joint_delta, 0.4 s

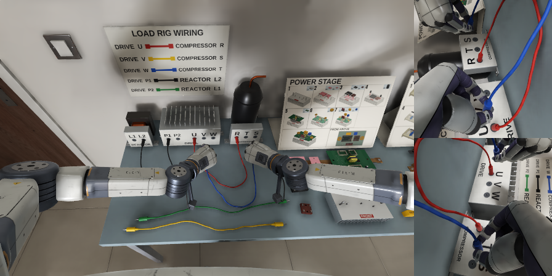R joints 53 54 -98 104 -32 -26 42, 552 -180 77, 76 -14 -64, 25 96 8, 1, tips 12 34 124, 16 56 126, 6 45 64, -10 43 56, -22 42 51. L joints 51 30 -98 103 -19 -50 29, 534 17 79, 75 19 -63, -31 95 -8, 1, tips 12 -36 124, 16 -59 125, 7 -45 63, -10 -43 56, -22 -42 51. Torso joints 823. Base. Head 0 52. Camera 125 0 708, 61 0 -79, 0 -100 0

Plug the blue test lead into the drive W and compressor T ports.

R420452668334358809523499t502512496i502490497m500500500r500499500l501499501 L552446484332518763482499t502489497i502511496m500500500r500500500l500501500 B500500500 E500500
